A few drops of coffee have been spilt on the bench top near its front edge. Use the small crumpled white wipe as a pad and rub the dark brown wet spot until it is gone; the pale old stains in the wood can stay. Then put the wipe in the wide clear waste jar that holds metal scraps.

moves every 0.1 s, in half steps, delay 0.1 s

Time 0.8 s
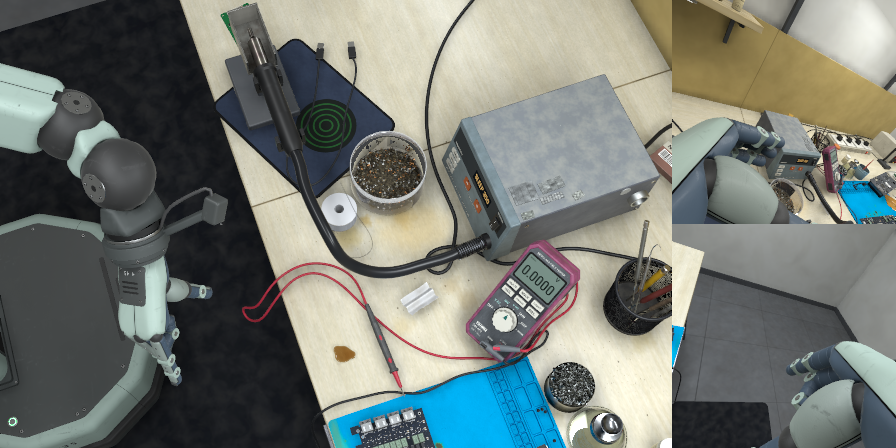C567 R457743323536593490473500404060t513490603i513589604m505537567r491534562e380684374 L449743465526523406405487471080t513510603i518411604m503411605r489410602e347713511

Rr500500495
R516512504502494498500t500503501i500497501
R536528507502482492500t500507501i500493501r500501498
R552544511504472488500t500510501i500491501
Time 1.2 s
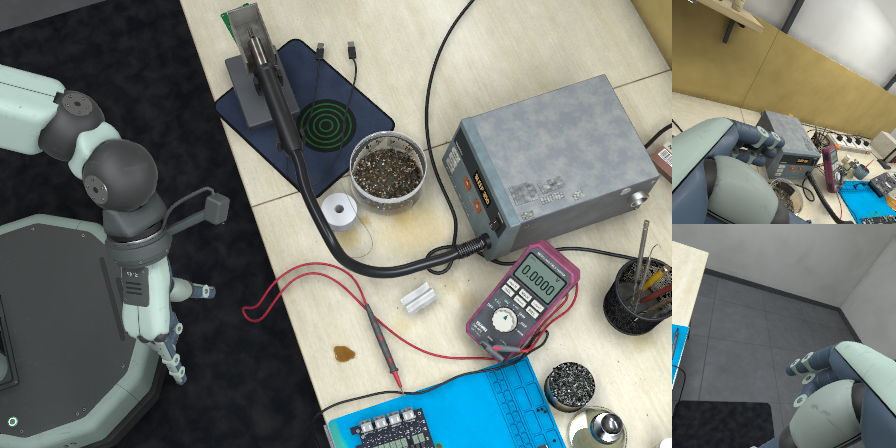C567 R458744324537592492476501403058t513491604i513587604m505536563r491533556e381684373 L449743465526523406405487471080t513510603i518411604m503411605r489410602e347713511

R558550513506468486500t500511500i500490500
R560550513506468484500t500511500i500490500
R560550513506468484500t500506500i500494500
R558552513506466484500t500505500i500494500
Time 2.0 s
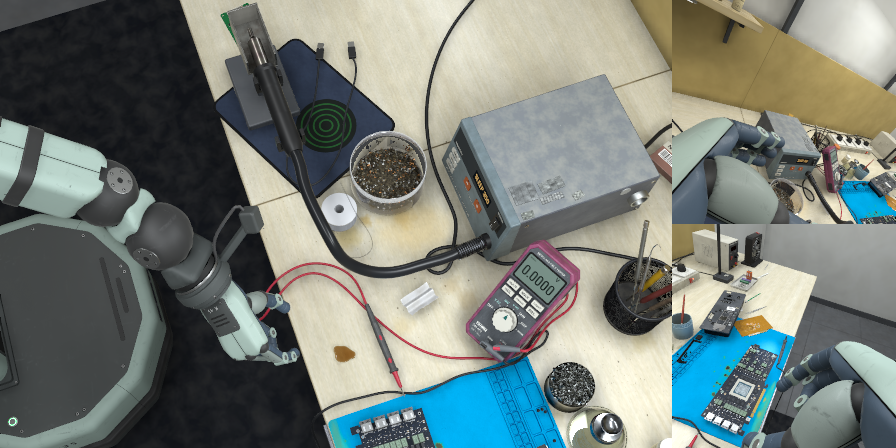C567 R482764330553582521524509403022t513515604i513563605m505536562r492534555e393684358 L449743465526523406405487471080t513510603i518411604m503411605r489410602e347713511

R558558515506466486500t499494500m500500501r500500501
R560560515506466486500i500502500
R560564517506466486500
R560568519504466486500
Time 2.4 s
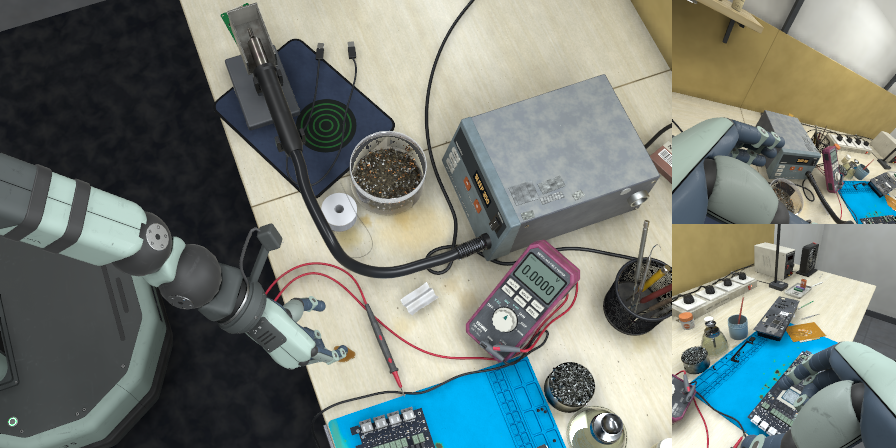C567 R496777335554574540551509414031t513509604i512570605m506536563r492534556e408692346 L449743465526523406405487471080t513510603i518411604m503411605r489410602e347713511

R560570521504466486500
R562576523504464486500
R562582525504464488500
R558588527504466490500
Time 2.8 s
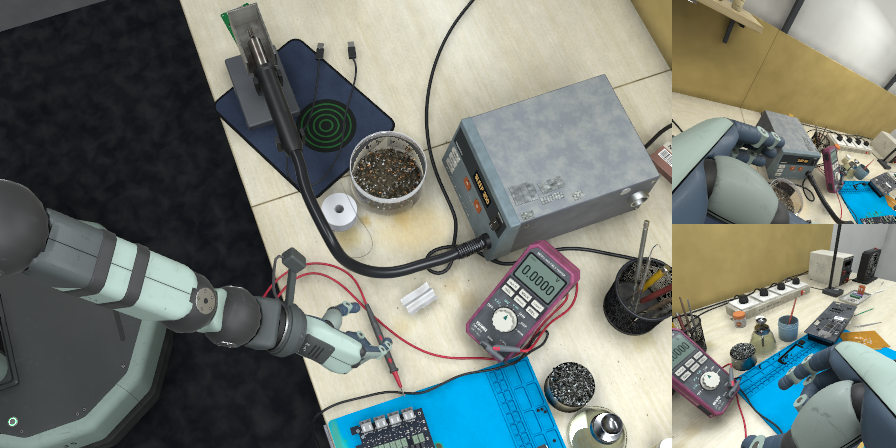C567 R506790339551568553569505427031t513509604i512570605m506536563r492534556e418703339 L449743465526523406405487471080t513510603i518411604m503411605r489410602e347713511

R554592529502468492500e558598485
R546594529500472494500
R538592529498478496500
R526582526498484498500
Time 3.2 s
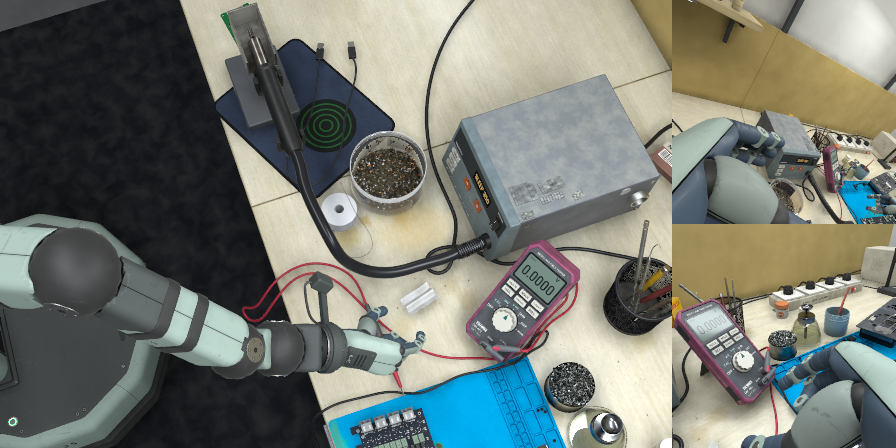C567 R517811345541565563583501445031t513509604i512570605m506536563r492534556e433728335 L449743465526523406405487471080t513510603i518411604m503411605r489410602e347713511

R516570522496490500500
R508546516
R504522508498498502500
R502506502
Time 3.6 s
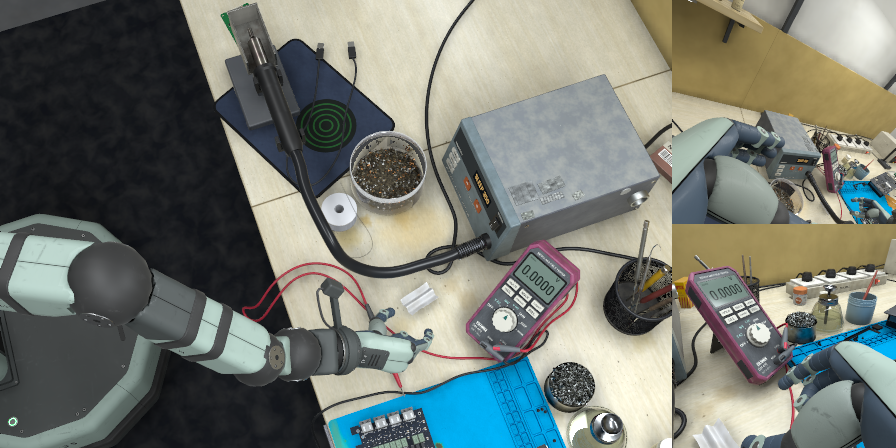C567 R519821348538567564586500449031t513509604i512570605m506536563r492534556e436738337 L449743464526523406405487471080t513510603i518411604m503411605r489410602e347713511

hold
hold
hold
hold
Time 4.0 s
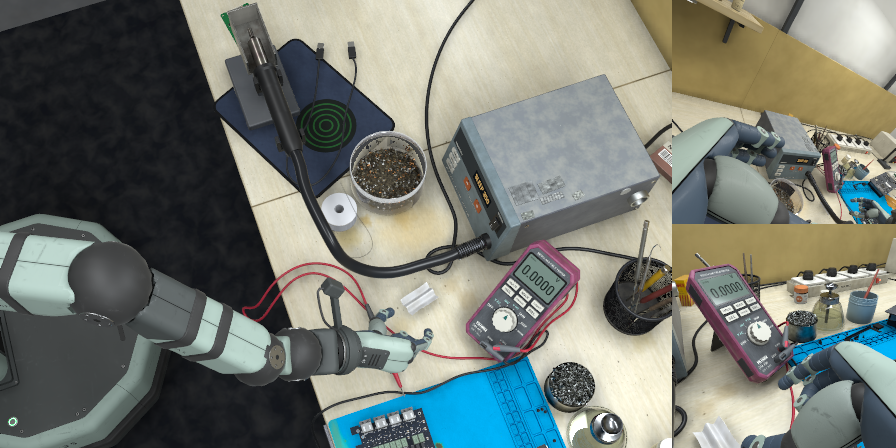C567 R519821348538567564586500449031t513509604i512570605m506536563r492534556e436738337 L449743465526523406405487471080t513510603i518411604m503411605r489410602e347713511

R506506502
hold
hold
hold
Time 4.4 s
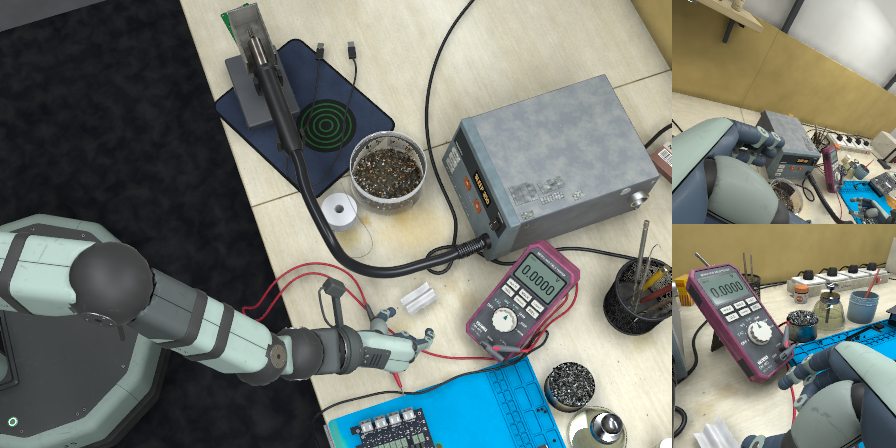C567 R519821348538567564586500449031t513509604i512570605m505536563r492534556e436738337 L449743465526523406405487471080t513510603i518411604m503411605r489410602e347713511

R508520520498500500500t500501500i500499500
R515538538496500502500
R519548550496500502500
R519552550496500502500
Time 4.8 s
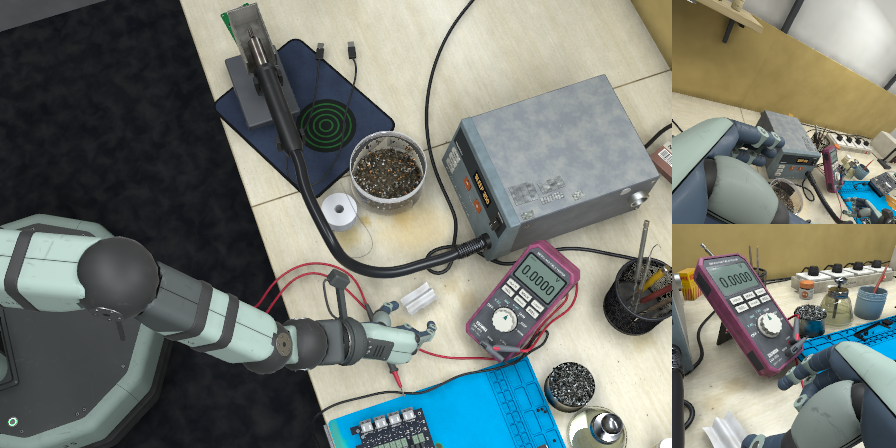C567 R521826353537568563586500449030t513510604i513569605m506536563r492534556e437741339 L449743464526523406405487471080t513510603i518411604m503411605r489410602e347713511

R517552544496500502500
R513548534
R510538524498500502500
R508532514
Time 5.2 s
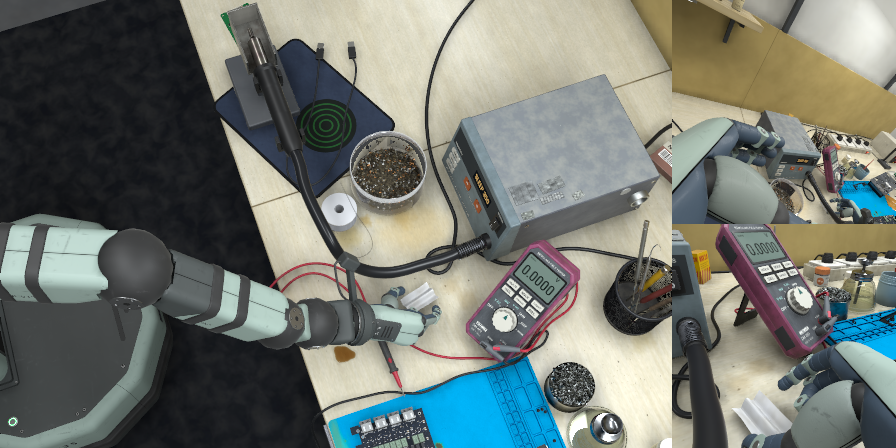C567 R524835361536570561586500449029t513510604i513569605m506536563r492534556e438751346 L449743465526523406405487471080t513510603i518411604m503411605r489410602e347713511

R506518508
hold
R502506500
hold
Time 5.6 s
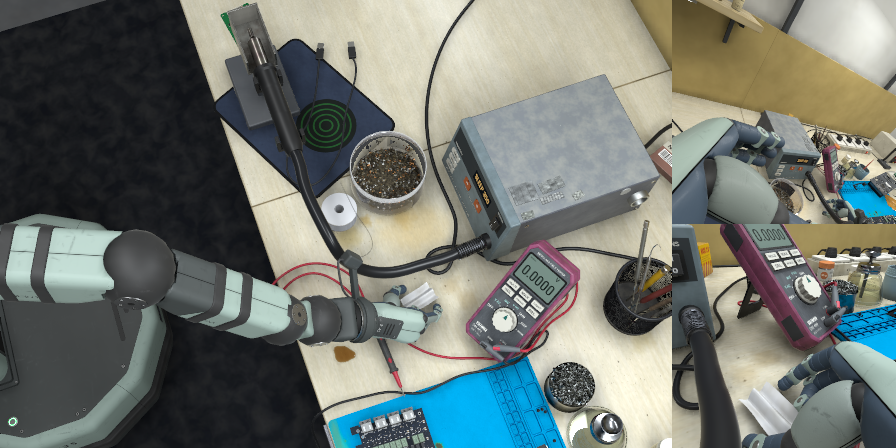C567 R524838362536571561586500449029t513510604i513569605m506536563r492534556e438755347 L449743465526523406405487471080t513510603i518411604m503411605r489410602e347713511

hold
hold
Rt499499500
R502508500
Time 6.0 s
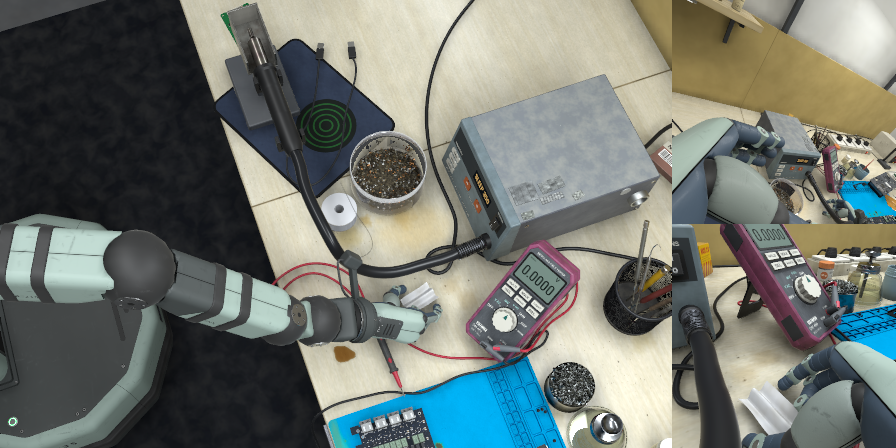C567 R524838362536571561586500449029t513510604i513569605m506536563r492534556e438755347 L449743465526523406405487471080t513510603i518411604m503411605r489410602e347713511

hold
hold
R504510500
hold
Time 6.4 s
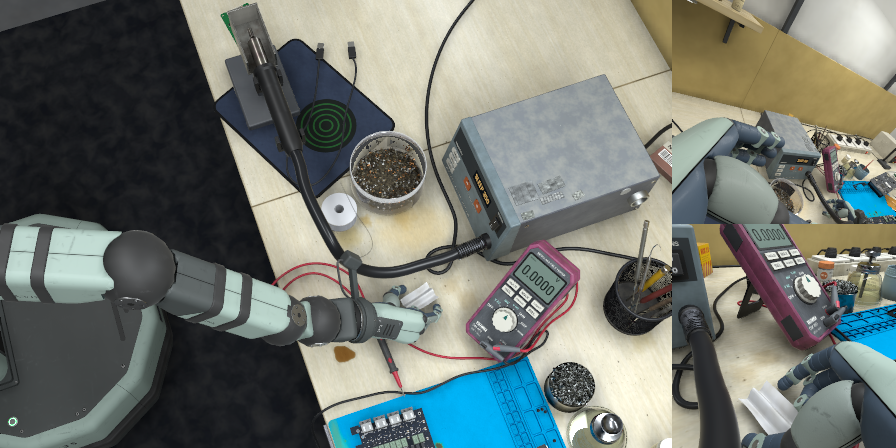C567 R524838362536571561586500449029t513510604i513569605m506536563r492534556e438755347 L449743465526523406405487471080t513510603i518411604m503411605r489410602e347713511

R502512500
Rt498500500
hold
hold
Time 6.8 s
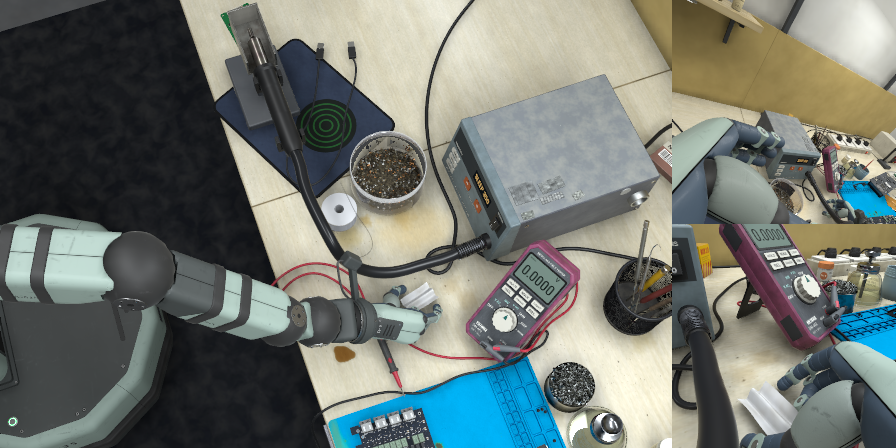C567 R524838362536570561586500449030t514510604i513568605m506536563r492534556e438756347 L449743465526523406405487471080t513510603i518411604m503411605r489410602e347713511

R502508500t498504500i499497500
R502506500t499507500i500493500
Rt499510500i500489500
R502506502t499511500i500488500
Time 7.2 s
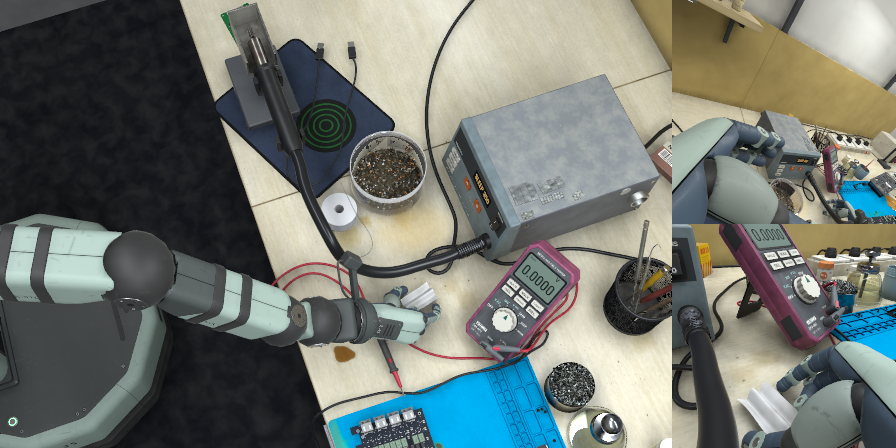C567 R524838362536571561586500449024t514513605i513565605m506536563r492534556e438755347 L449743465526523406405487471080t513510603i518411604m503411605r489410602e347713511

Rt499511500i500490500
Rt499503500i500495500
Rt499504500i500496500
Rt499501499m500500499
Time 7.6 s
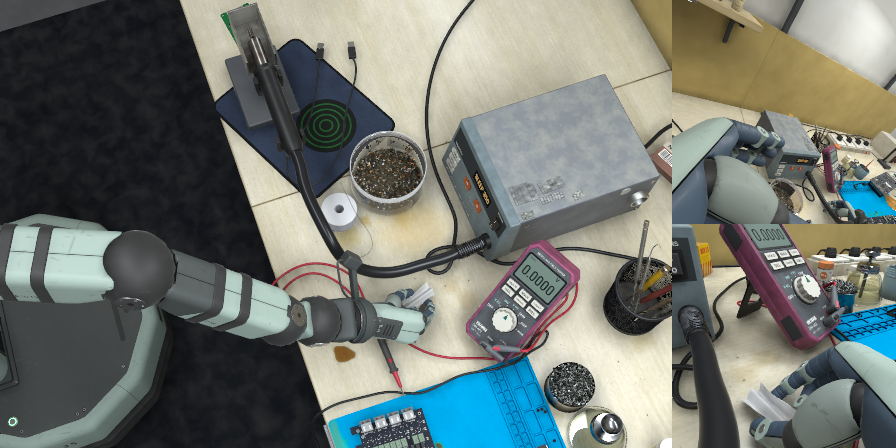C567 R524838362536571561586500449010t514523605i513554606m506536563r492534556e438755347 L449743465526523406405487471080t513510603i518411604m503411605r489410602e347713511

Ri500497499r500500499
Rt499501499i500497499
Rt499501500m500500499r500500499
Rr500500499
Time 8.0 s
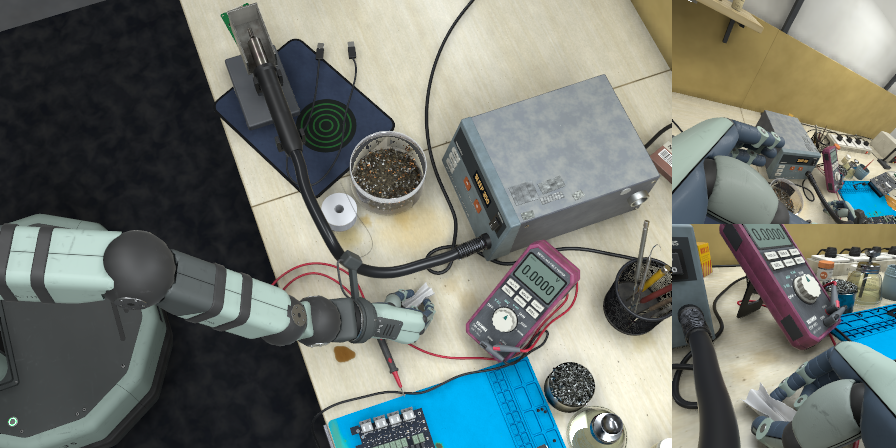C567 R524838362536571561586500449007t514524604i513551605m506536562r492534555e438755347 L449743465526523406405487471080t513510603i518411604m503411605r489410602e347713511

hold
hold
hold
hold
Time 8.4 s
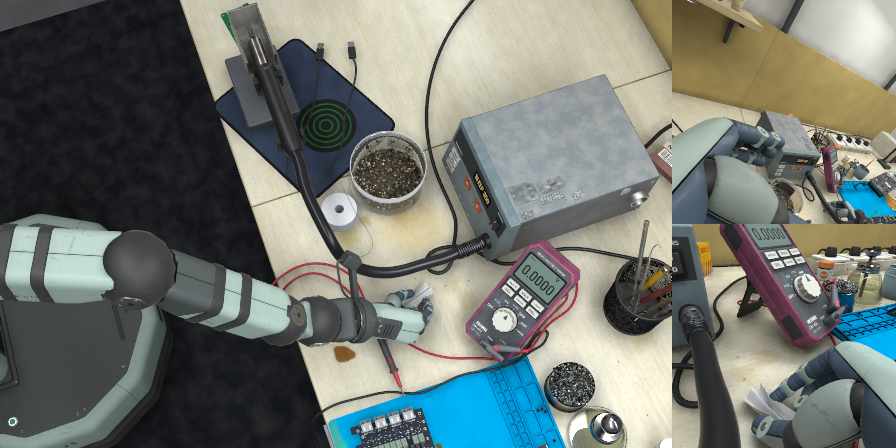C567 R524838362536571561586500449006t514525604i513551605m506536561r492534554e438755347 L449743465526523406405487471080t513510603i518411604m503411605r489410602e347713511

hold
R504502500
hold
R504500500
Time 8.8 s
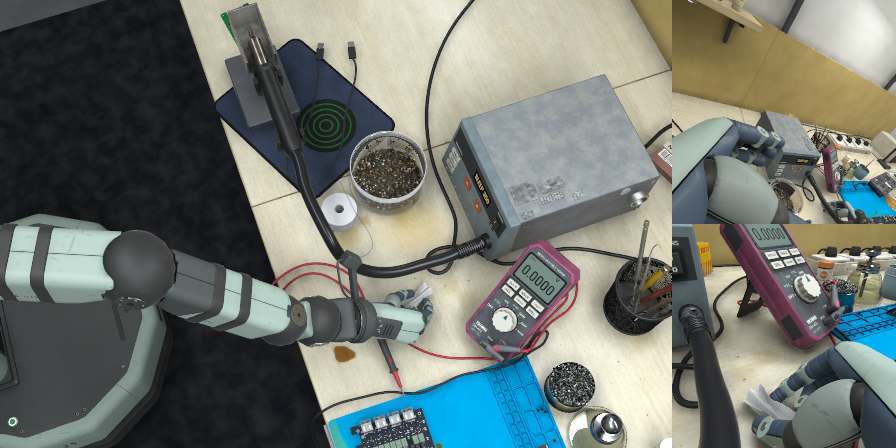C567 R524838362536571561586500449006t513525604i513551605m506536561r492534554e438755347 L449743465526523406405487471080t513510603i518411604m503411605r489410602e347713511

hold
hold
hold
hold
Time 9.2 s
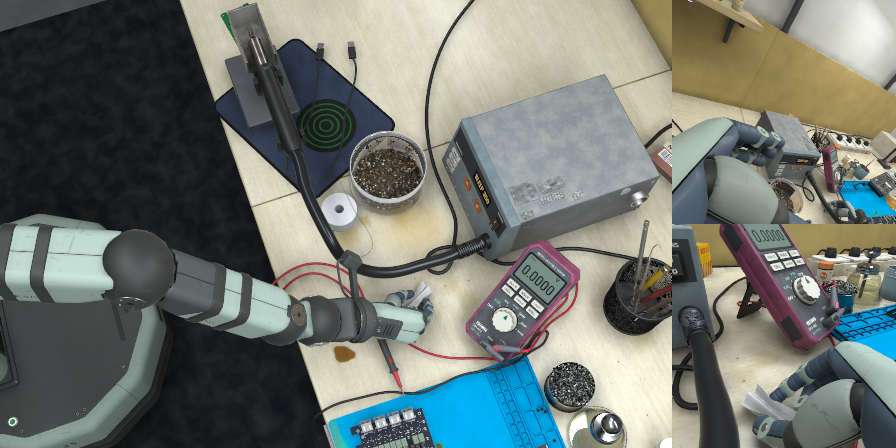C567 R524837362536571561586500449006t513525604i513551605m506536561r492534554e438754347 L449743465526523406405487471080t513510603i518411604m503411605r489410602e347713511

hold
hold
hold
hold
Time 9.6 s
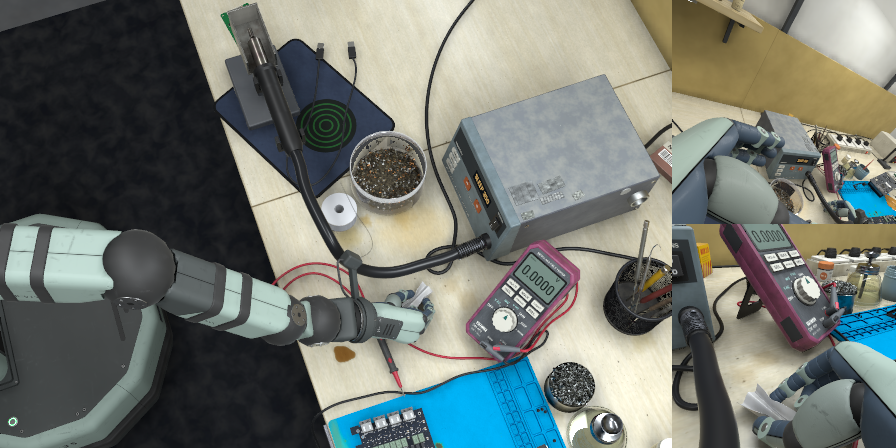C567 R524837362536571561586500449006t513525604i513551605m506536561r492534554e438754347 L449743465526523406405487471080t513510603i518411604m503411605r489410602e347713511

hold
hold
hold
hold
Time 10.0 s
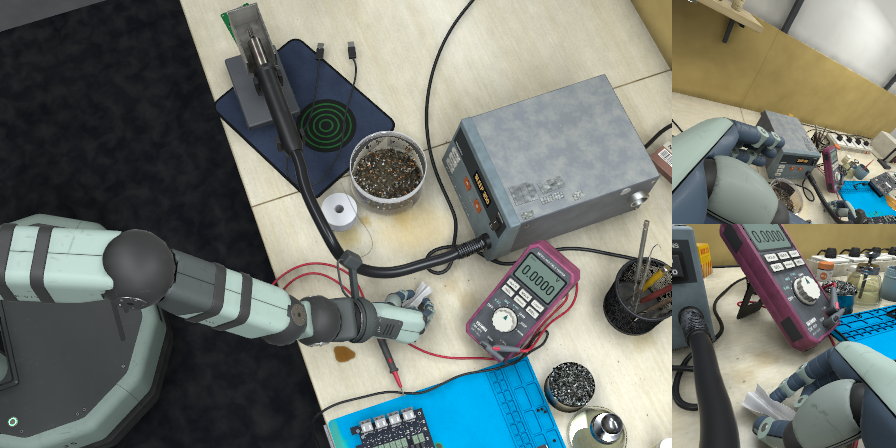C567 R524837362536571561586500449006t513525604i513551605m506536561r492534554e438754347 L449743465526523406405487471080t513510603i518411604m503411605r489410602e347713511

Rt500501500i500499500m500500499
Rt500502500r500500499
Rm500500499
Ri500499500m500500499
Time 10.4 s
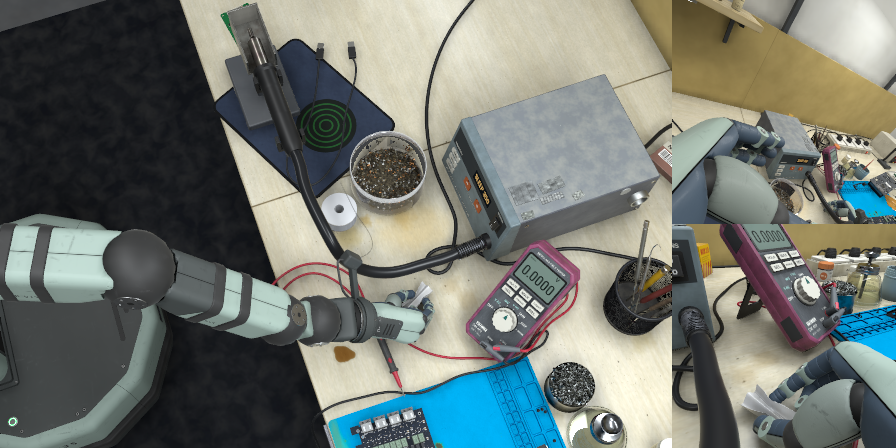C567 R524837362536571561586500449005t513526604i513550605m506536560r492534554e438754347 L449743465526523406405487471080t513510603i518411604m503411605r489410602e347713511

Rt500501500i500498500r500500499
hold
Rt500501500
Rt500502500i500499500
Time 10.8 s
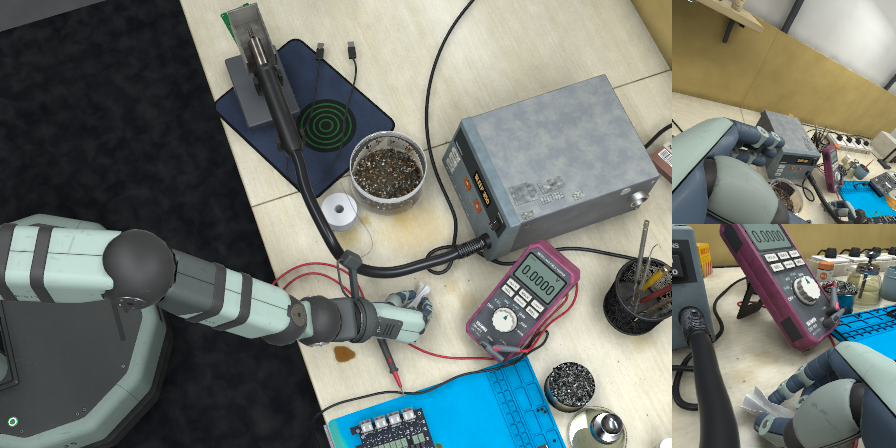C567 R524837362536571561586500449003t513527604i513548605m506536560r492534553e438754347 L449743465526523406405487471080t513510603i518411604m503411605r489410602e347713511

Ri500499500
hold
Rt500501500i500498500
Rt500501500
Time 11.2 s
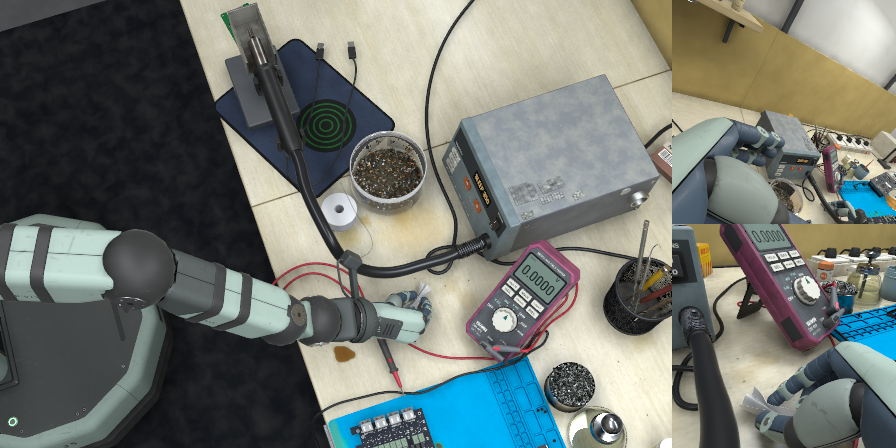C567 R524837362536571561586500449001t513529604i514547605m506536560r492534553e438754347 L449743465526523406405487471080t513510603i518411604m503411605r489410602e347713511

R502500500
R498488494502500500500t500502500i500498500
R492474484504498498500
R482464476504494498500
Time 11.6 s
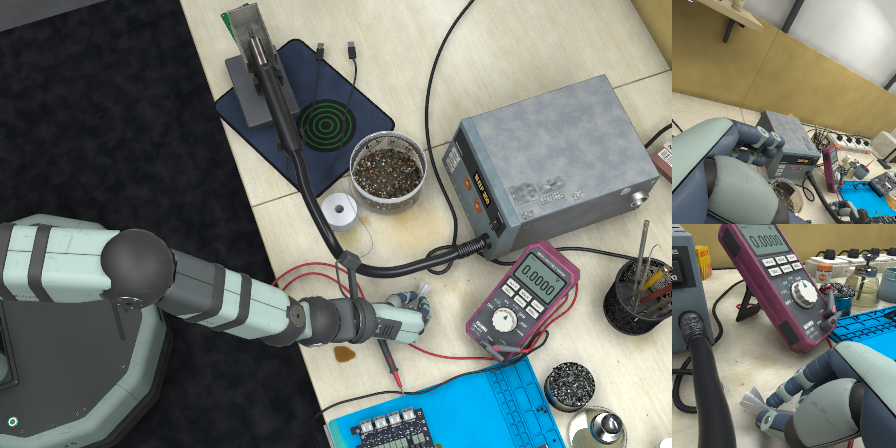C567 R523835361536570562586500449000t513530604i514545605m506536559r492534553e438753346 L449743465526523406405487471080t513510603i518411604m503411605r489410602e347713511

R472462468504492498500t500502500i501498500
R453470465504492498500
R439486461502492500500i500498499e490450470
R437502463500494500500t500502499i500498499
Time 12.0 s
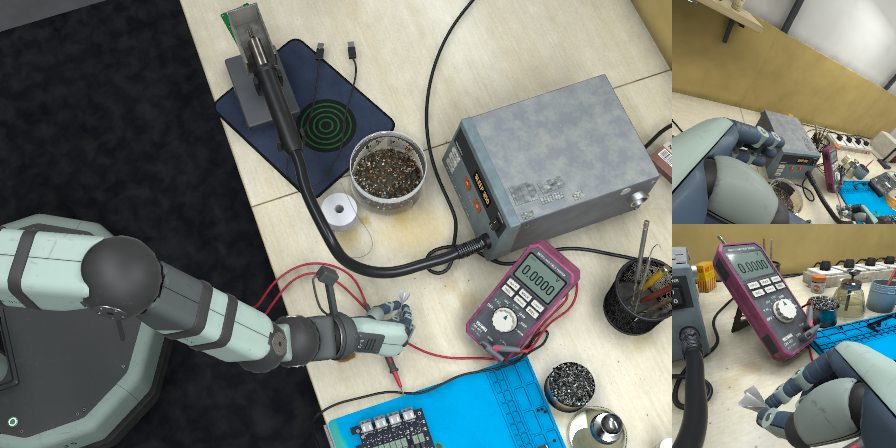C567 R515827355534568565589500454000t513531604i514544605m506536559r492534553e437743340 L449743465526523406405487471080t513510603i518411604m503411605r489410602e347713511

R441514465498494500500
R454522471
R466522477
R482516488
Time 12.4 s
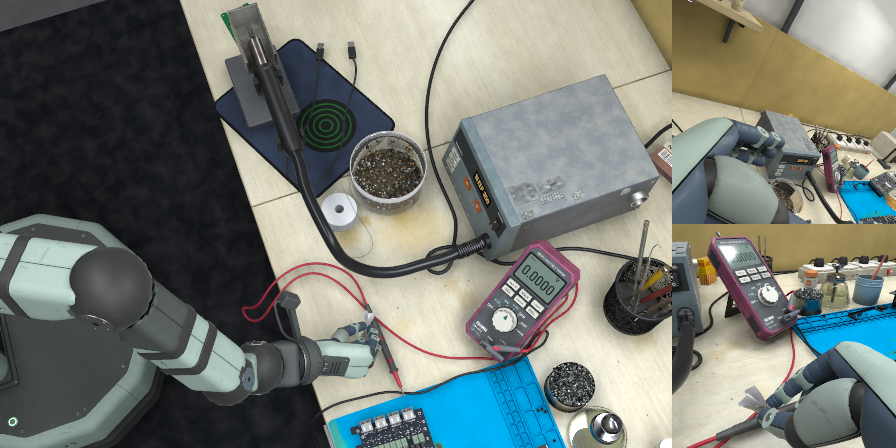C567 R503830348532568566590499457000t513532604i514544605m506536559r492534553e436739336 L449743465526523406405487471080t513510603i518411604m503411605r489410602e347713511

hold
R502504500
hold
hold
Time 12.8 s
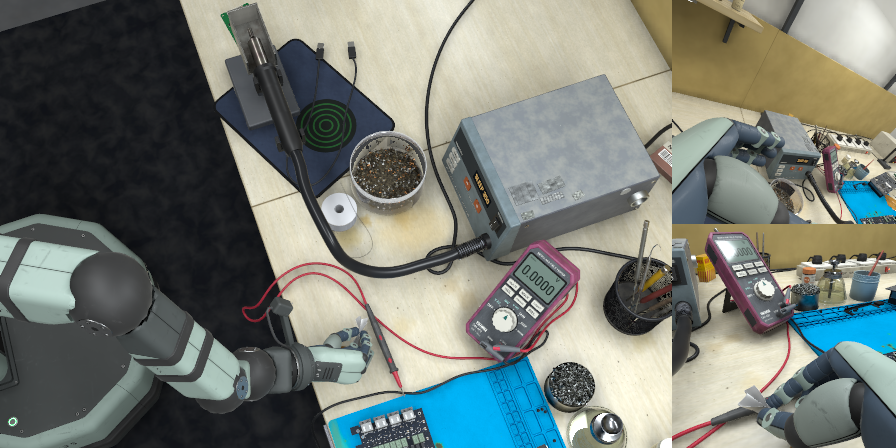C567 R501831347532568566590500457000t513532604i514544605m506536559r492534553e436740334 L449743465526523406405487471080t513510603i518411604m503411605r489410602e347713511

R490518490498500502500
R478530482
R474534480496500502500
R480528484496500502500
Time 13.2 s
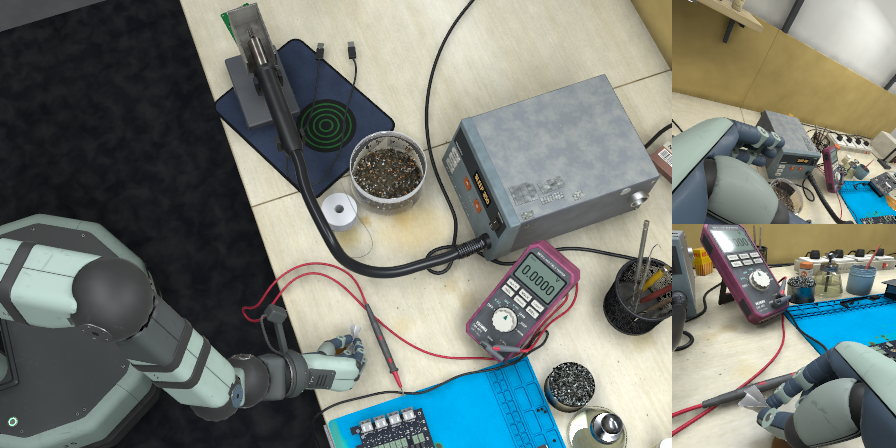C567 R498834344531569565590500457000t513532604i514544605m506536559r492534553e436741333 L449743465526523406405487471080t513510603i518411604m503411605r489410602e347713511

R488518490
R492512496
R500508498
R506504498
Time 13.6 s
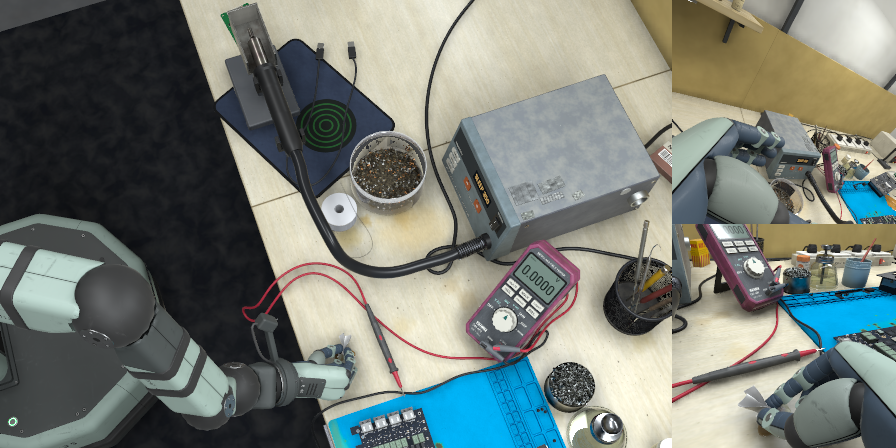C567 R495837342531570564590500457000t513532604i514544605m506536559r492534553e436743332 L449743464526523406405487471080t513510603i518411604m503411605r489410602e347713511

R508502500
R508504504
R504504508
R500504510
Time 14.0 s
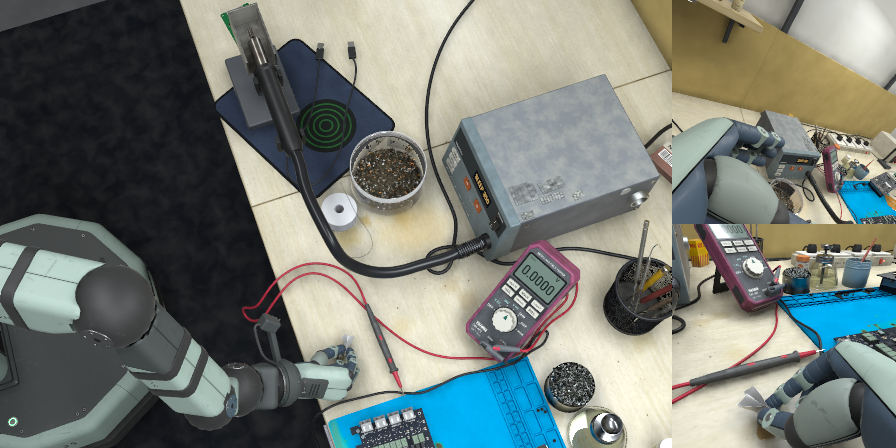C567 R496837342531570564590500457000t513532604i514544605m506536559r492534553e436744332 L449743465526523406405487471080t513510603i518411604m503411605r489410602e347713511

R496502508
R494504502
R494504496
R498504492
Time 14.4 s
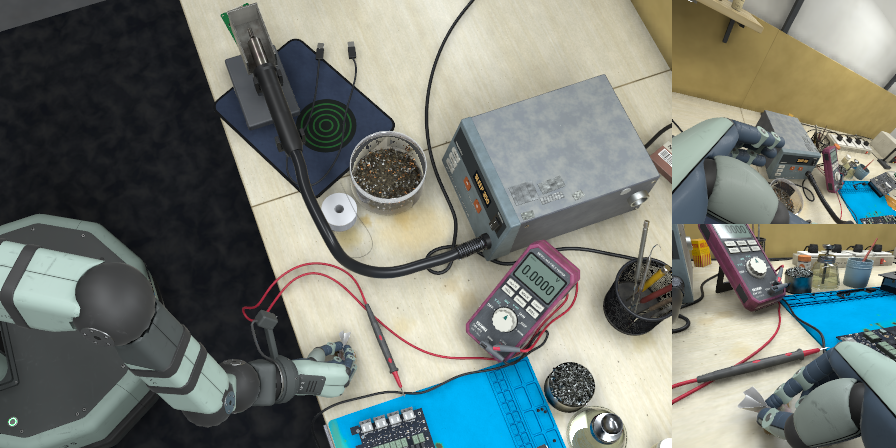C567 R495837343531570564590500457000t513532604i514544605m506536559r492534553e436743333 L449743465526523406405487471080t513510603i518411604m503411605r489410602e347713511

R504504490
R510504492
R512504498
R514502506
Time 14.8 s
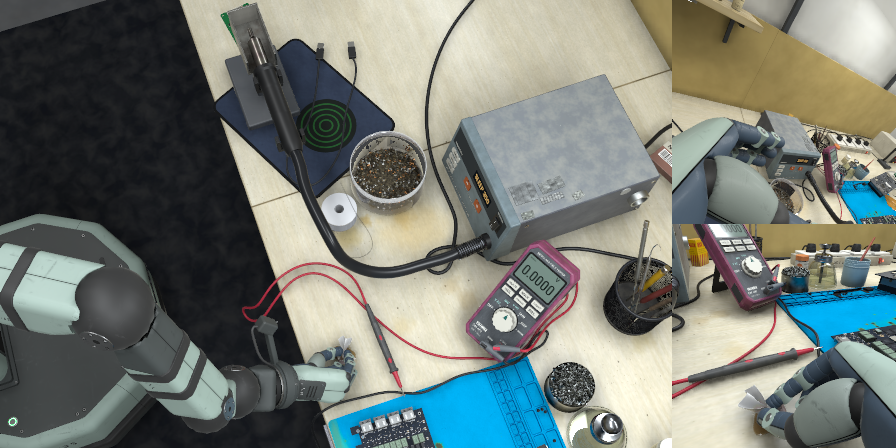C567 R496837341531570564590500457000t513532604i514544605m506536559r492534553e436744332 L449743464526523406405487471080t513510603i518411604m503411605r489410602e347713511

R508502512
R502504514
R494504512
R490504506
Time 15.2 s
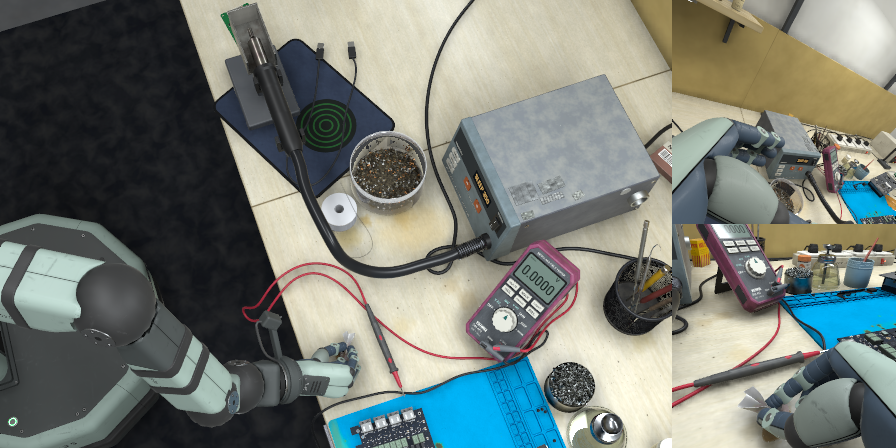C567 R496837343531570564590500457000t513532604i514544605m506536559r492534553e436744333 L449743465526523406405487471080t513510603i518411604m503411605r489410602e347713511

R490502496
R492502490
R500504486
R508504488
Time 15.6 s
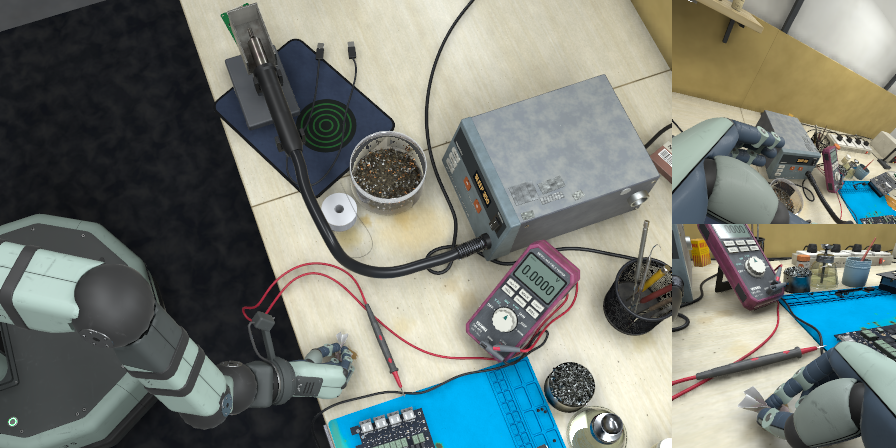C567 R494837342531570564590500457000t513532604i514544605m506536559r492534553e435743332 L449743464526523406405487471080t513510603i518411604m503411605r489410602e347713511

R516504494
R518504502
R514504510
R506504518
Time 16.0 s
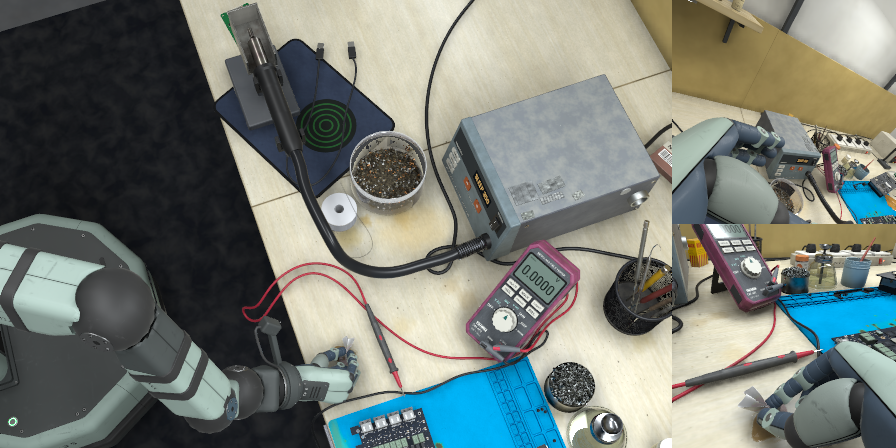C567 R497837341531570564590500457000t513532604i514544605m506536559r492534553e436744332 L449743465526523406405487471080t513510603i518411604m503411605r489410602e347713511

R496502518
R488502512
R486502500
R488504490
